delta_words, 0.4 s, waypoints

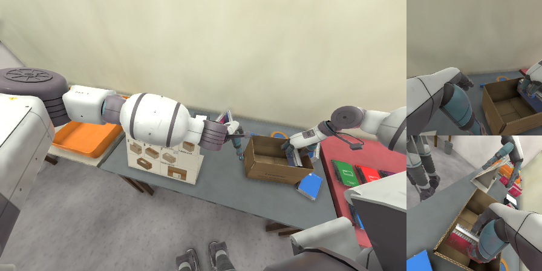R 451 584 345, 22 98 -1, -96 22 16, 24, tips 22 35 153, 30 79 154, 6 80 154. L 170 518 363, 49 87 -7, -13 -1 -99, 119, tips 21 14 152, 30 -130 154, 6 -130 155. Base. Head -14 52. Camera 770, 0 78 62, 100 0 0

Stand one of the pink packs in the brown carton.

R right 5 down 75 near 1 tipaway 0 close 15t502520494i499488496m499492498 L right 0 tipaway 0t500501500i500500500m500500500 B500500500 E499500
